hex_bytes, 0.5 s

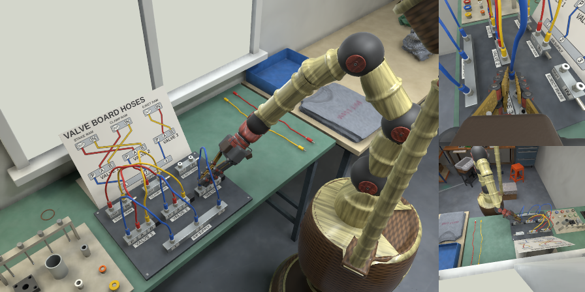R -62 966 844, -69 63 -36, -45 1 89, 12. Base. Camera 1049, 0 69 72, 100 1 0

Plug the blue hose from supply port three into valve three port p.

7CA7FE82A800800800FFF800800800
